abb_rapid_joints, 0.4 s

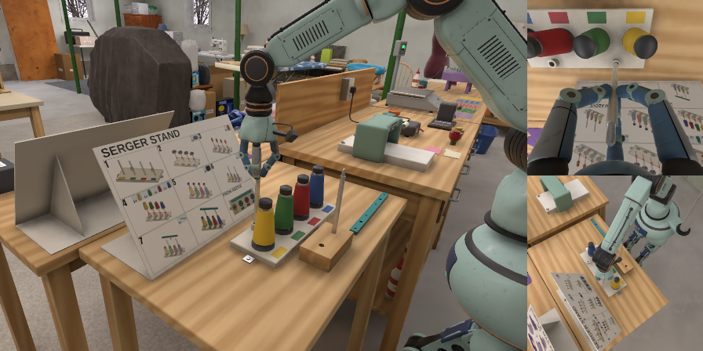R joints -25 33 84 -5 58 -36, 502 229 179, -1 -2 -100, 45 89 -3, 6, tips 0 -13 144, 8 5 143, -9 5 143. Torso joints 279. Camera 38 811 505, 55 -73 -41, -78 -62 5
MoveAbsJ [-24.8,32.9,83.5,-5.1,57.8,-35.9], vmax, fine, tool0;
g_MoveTo 5.7;
Set_thumb [0.0,-13.1,144.3];
Set_index [8.5,4.7,143.1];
Set_middle [-8.6,4.7,143.2];
Set_torso [279.5];

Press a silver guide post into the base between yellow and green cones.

MoveAbsJ [-24.8,33.7,84.0,-5.2,56.5,-35.8], vmax, fine, tool0;
g_MoveTo 0.0;
Set_thumb [0.0,1.9,135.9];
Set_index [-9.4,-5.9,130.9];
Set_middle [8.6,-6.9,130.3];
